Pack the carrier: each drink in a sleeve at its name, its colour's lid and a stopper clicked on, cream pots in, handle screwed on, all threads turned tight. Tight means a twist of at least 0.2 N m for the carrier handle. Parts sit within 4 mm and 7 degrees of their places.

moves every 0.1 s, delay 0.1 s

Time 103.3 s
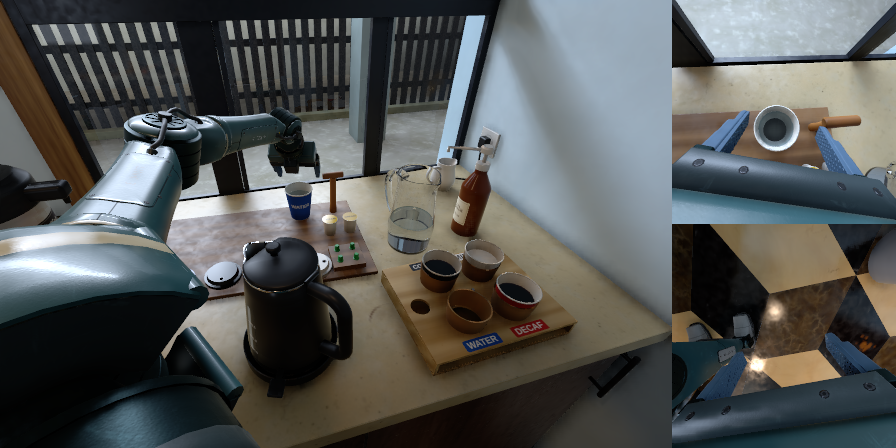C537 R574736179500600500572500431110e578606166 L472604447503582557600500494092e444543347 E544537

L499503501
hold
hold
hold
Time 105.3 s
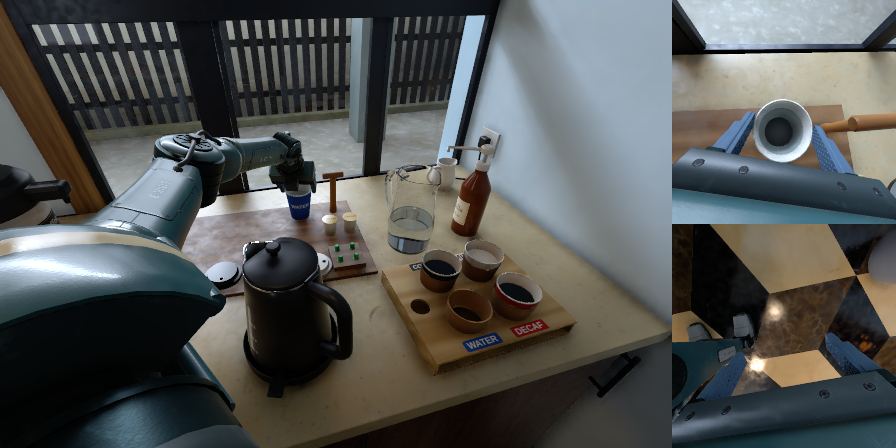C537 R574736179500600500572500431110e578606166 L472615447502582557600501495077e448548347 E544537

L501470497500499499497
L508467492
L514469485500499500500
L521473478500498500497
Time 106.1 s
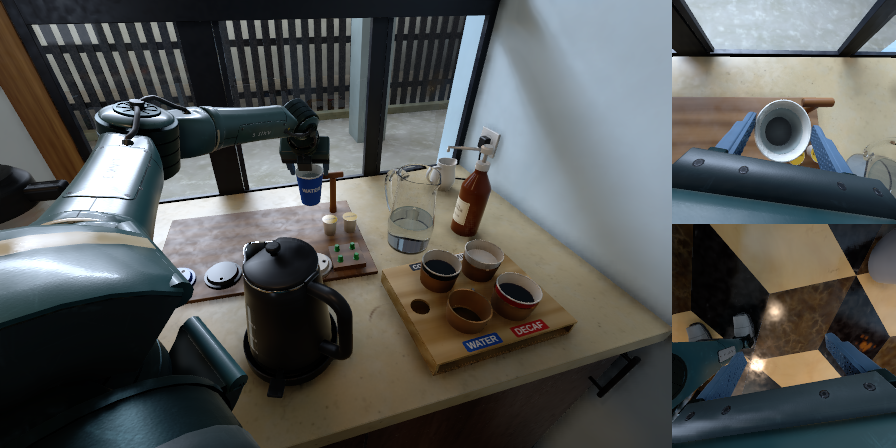C537 R574736179500600500572500431110e578606166 L486595432499582558600501500075e437537345 E544537

L530493468500498500497e503493501
L530495468500498500500
L530496467500497499500
L531497467
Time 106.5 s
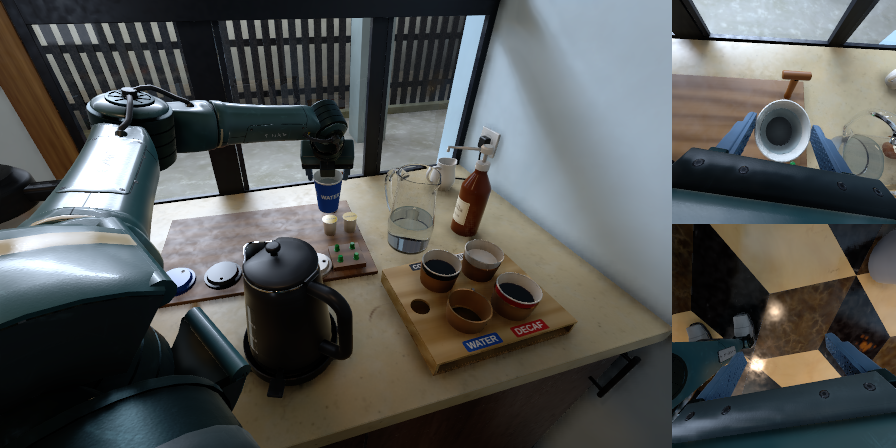C537 R574736179500600500572500431110e578606166 L497593420498582558600501503074e438534345 E544537

L530497467499498500500
L530498467499497500500
L530498467500497500500
L530497468500497500500e521493504
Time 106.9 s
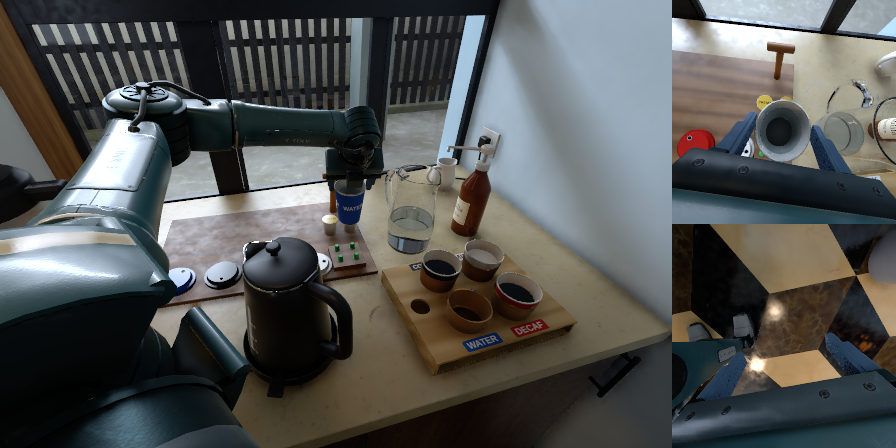C537 R574736179500600500572500431110e578606166 L510592406496582557600500508074e444533346 E544537

L530497468e522491503
L530497467500498500500
L529498467500497501500
L530496467500497500500
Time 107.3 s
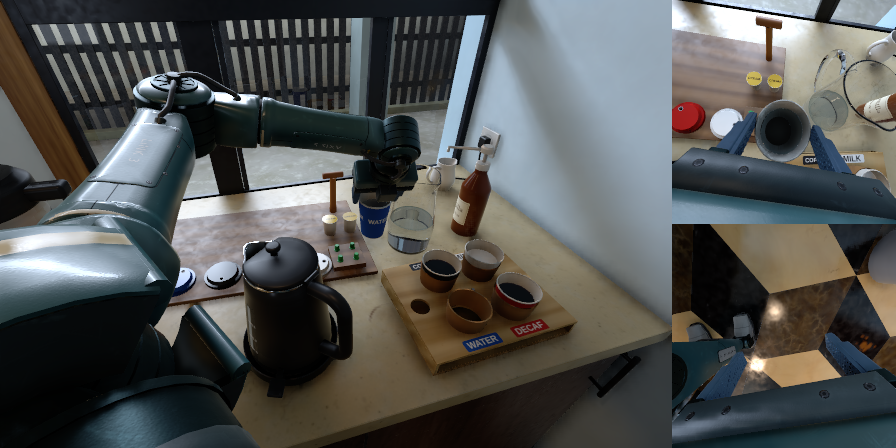C537 R574735179500600500572500431110e578606166 L523590392493582557599500511074e455530348 E544537

L530497467500498500500
L529497467500498500500
L529498467499497500500
L530498468499497500500
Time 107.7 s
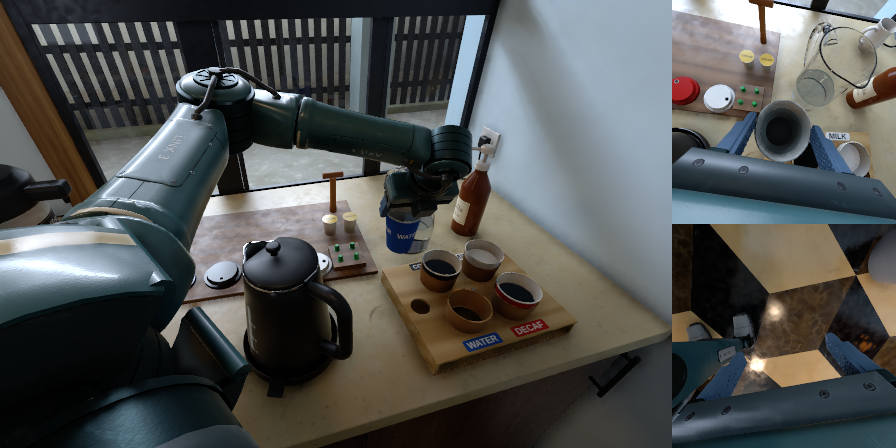C537 R574735179500600500572500431110e578606166 L537589376491582557599500516074e468530348 E544537

L531497468500498500500e536495494
L530497467500498500500
L529497467500497500500
L529500467
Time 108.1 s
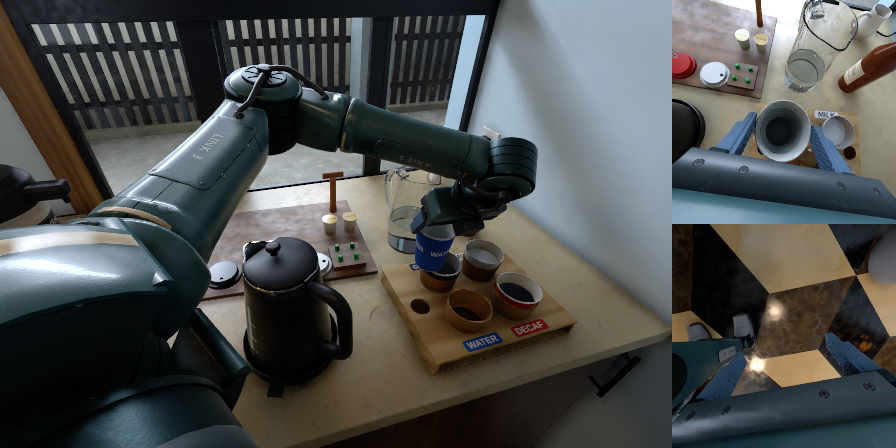C537 R574735179500600500572500431110e578606166 L550588362488582556598501519074e483528345 E544537

L529502468500498500500
L525505472
L521508477
L513510486
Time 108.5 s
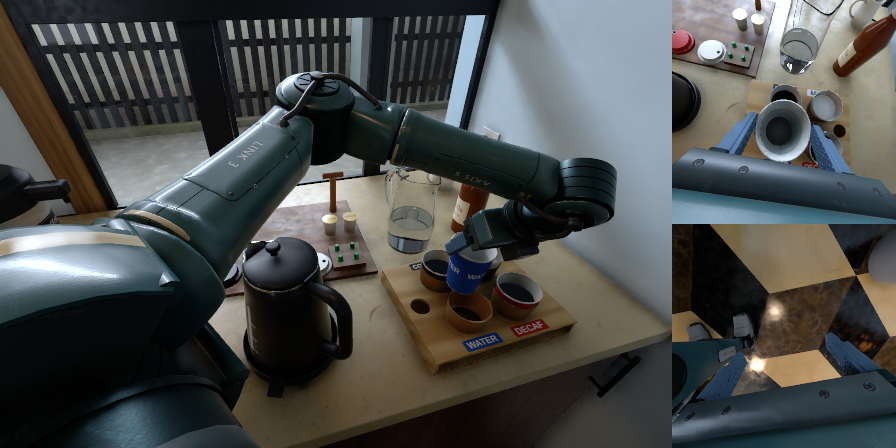C537 R574736179500600500572500431110e578606166 L560590351487582556598501521074e496530340 E544537

L506510493
L502506498
hold
hold
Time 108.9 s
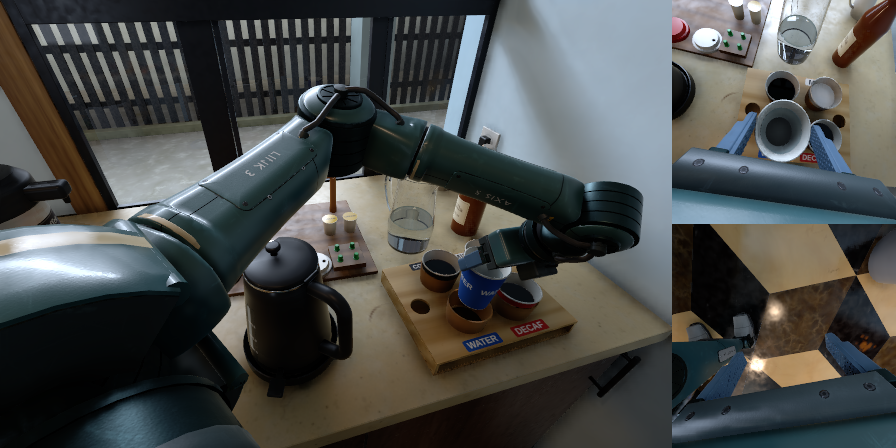C537 R574735179500600500572500431110e578606166 L562593349487582556598501521074e499532339 E544537

L500500500500499500500
hold
hold
hold
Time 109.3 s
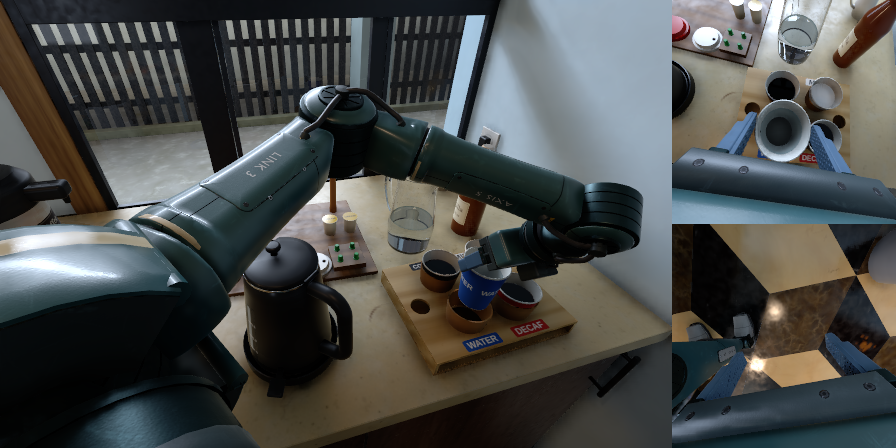C537 R574735179500600500572500431110e578606166 L562594349487582556598501522074e499532339 E544537

L498504500
L497511500501501499500
L497520500
L499526501
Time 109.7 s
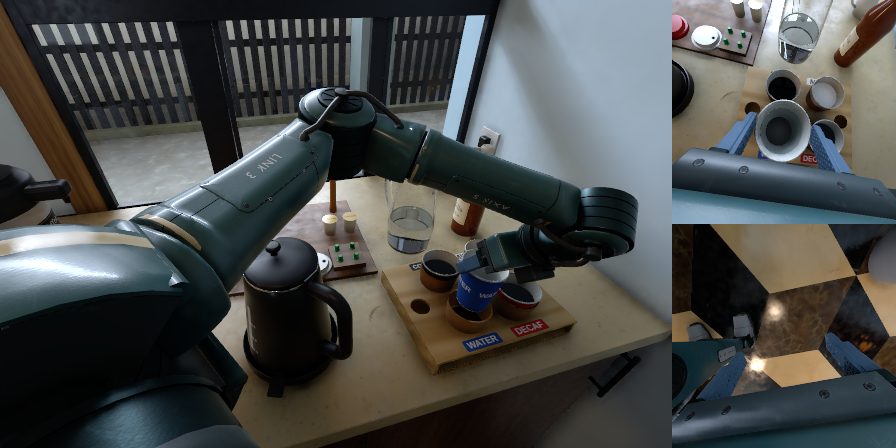C537 R574735179500600500572500431110e578606166 L561598349488582557598500521074e498535340 E544537

L500530501
L500530500
L500527499e505511497
L500523500
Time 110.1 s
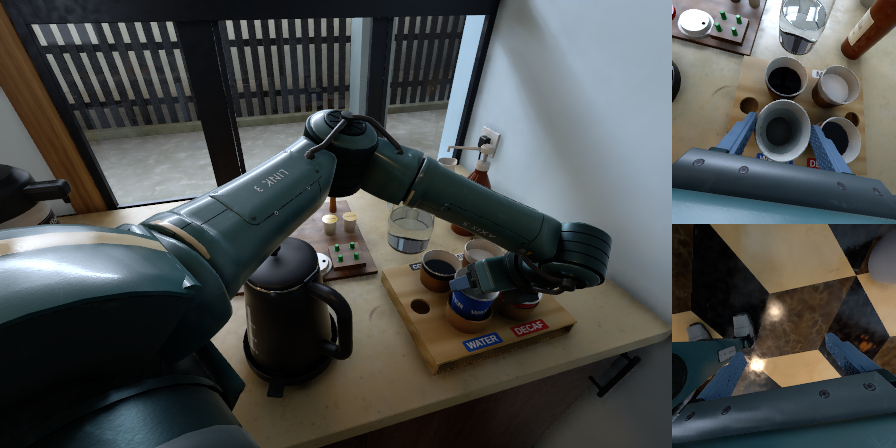C537 R574735179500600500572500431110e578606166 L561609349488582557598500521074e500541339 E544537

L501517500
L500513500
L500508500
L500505500500500500516
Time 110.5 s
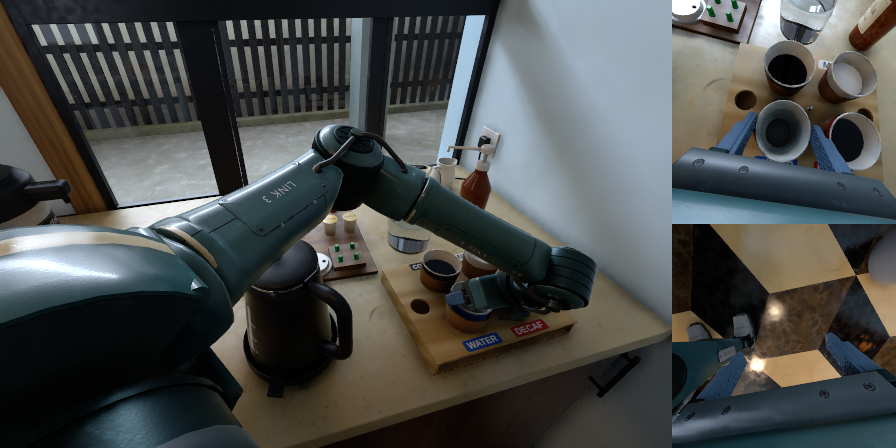C537 R574736179500600500572500431110e578606166 L561616349488582556598500521074e501544338 E544537

L500504500
L500503500
hold
hold
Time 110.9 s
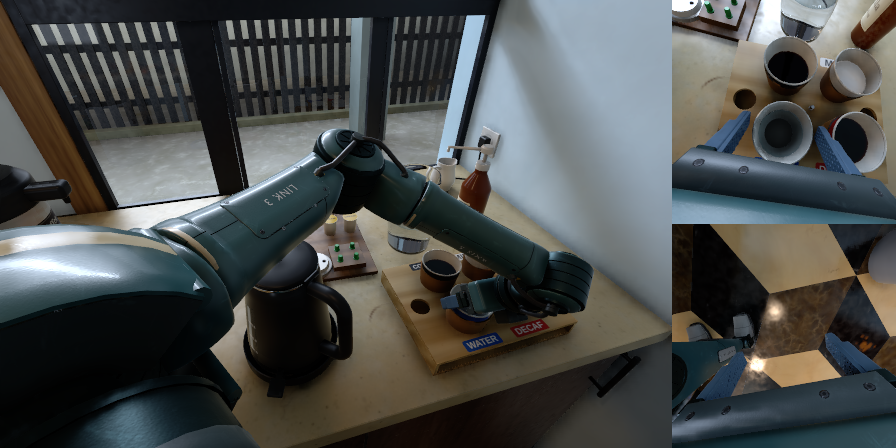C537 R574736179500600500572500431110e578606166 L561618349488582556598500521090e501544338 E544537

L500493500
L499484501
L495476503499500500500
L488472506497500500489
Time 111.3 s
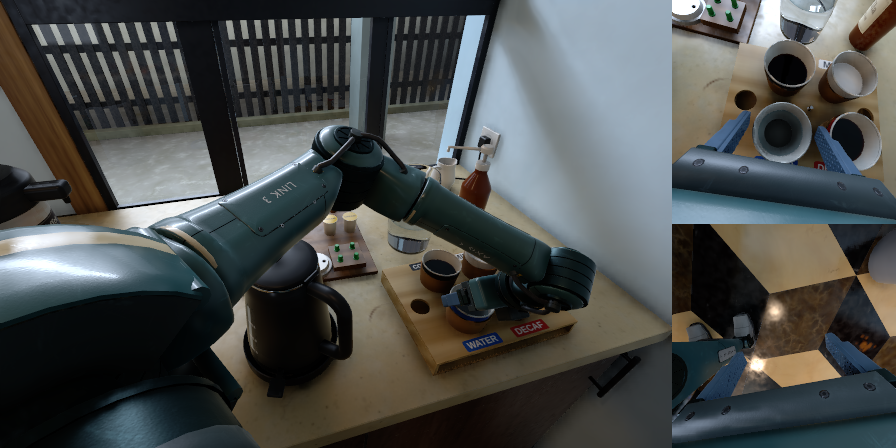C537 R574736179500600500572500431110e578606166 L561613349488582556598500521090e499541339 E544537

L475473511495500499500
L463475518492500498500
L455479522491499498500
L452483523490499498500
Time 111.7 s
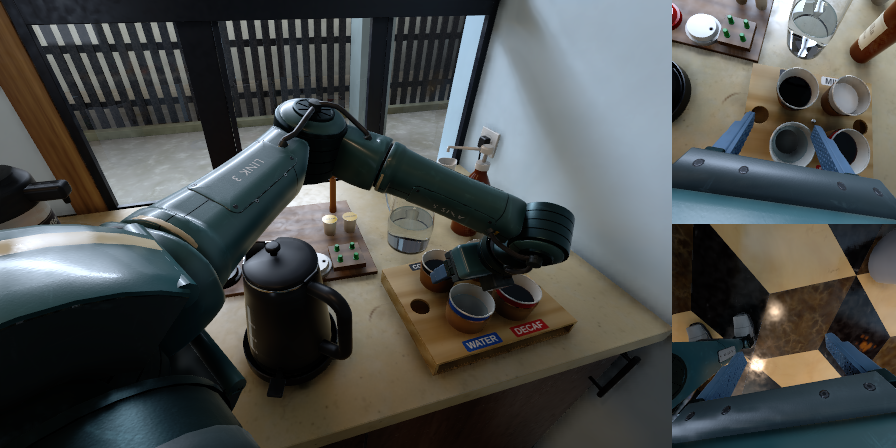C537 R574736179500600500572500431110e578606166 L549602355490587549598500521079e481535346 E544537

L451486522490500498500e439491509
L450487522490500498500
L449490521490500498500
L449492521490500499500
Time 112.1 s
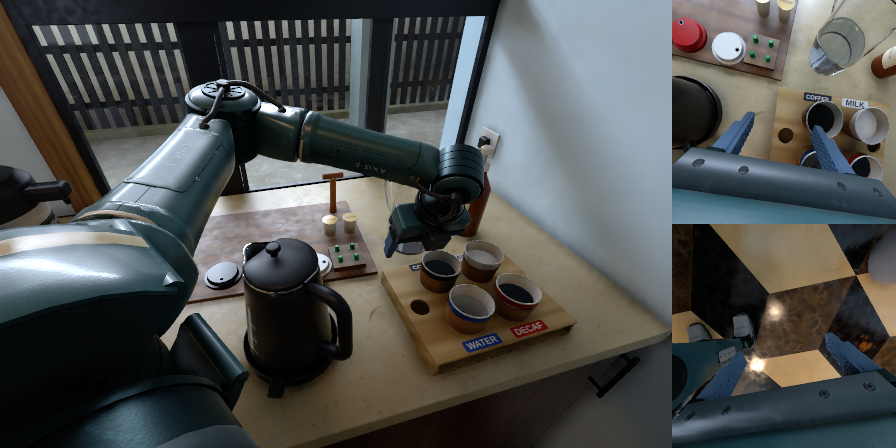C537 R574736179500600500572500431110e578606167 L525596365493594534598499521079e455533348 E544537

L448494520491500499500
L447495518492499498500
L446498517492499498500
L446501516492500499500
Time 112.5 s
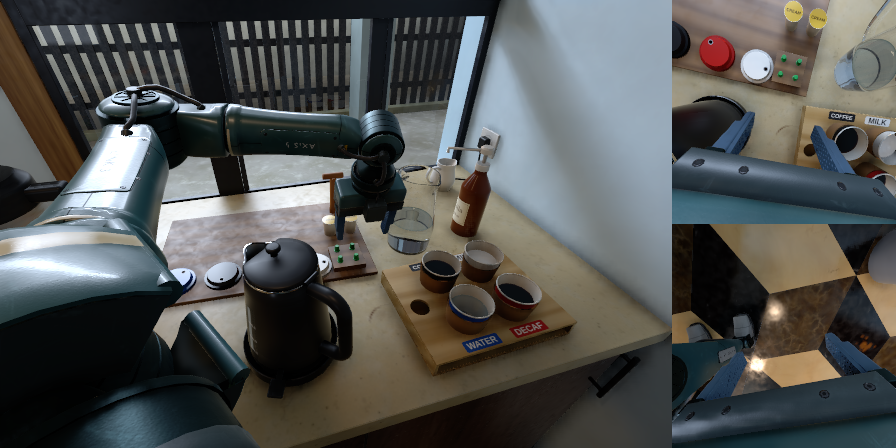C537 R574736179500600500572500431110e578606167 L506594372495597523598499522079e432536343 E544537

L445505515492500499500
L445507513493500499500
L445511511494500499500
L445514509495500499500
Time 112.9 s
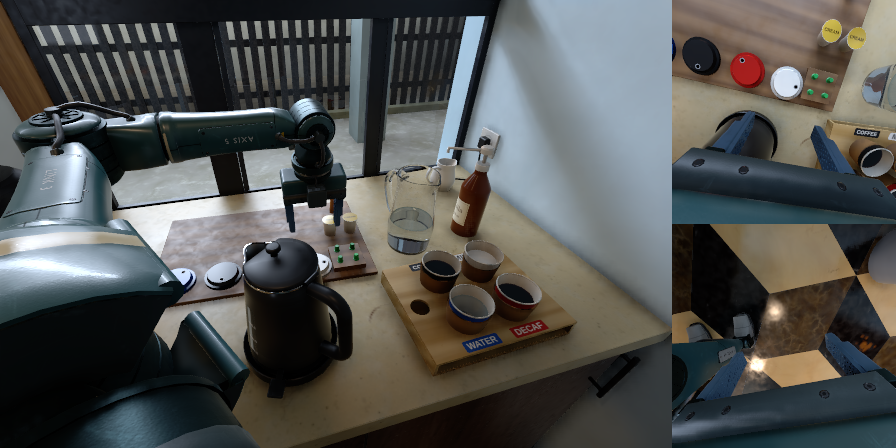C537 R574736179500600500572500431110e578606167 L482596378498599512598500522079e416539334 E544537

L446518507495500499500
L447520506496500499500
L448523504496500500500e480507480
L448526503497499500500e483507481
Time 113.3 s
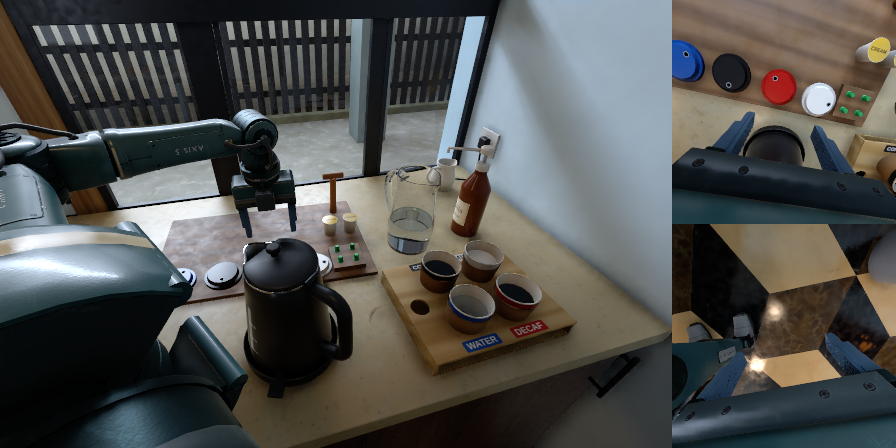C537 R574736179500600500572500431110e578606166 L460604381499600505598500522079e405542324 E544537

L450529503497499500500e486507482
L453531502498500500500
L462533501498500500500
L470533500
